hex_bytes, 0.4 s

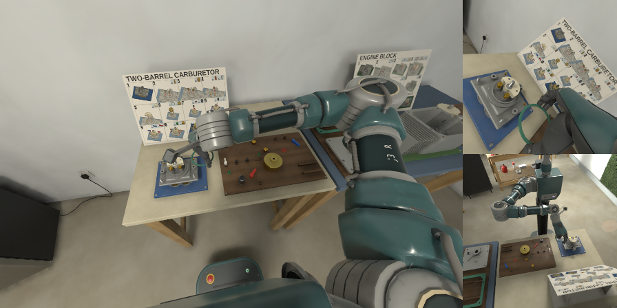R -99 420 320, 3 100 4, -56 -2 83, 72, tips 15 3 124, 24 90 125, 6 90 125, -10 42 57, -22 41 52. Base. Head -10 52. Camera 551, 0 79 61, 100 0 0

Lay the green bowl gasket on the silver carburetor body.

B76A137697F386370C67D800800800800800800800800800800800800800800800800800800800800
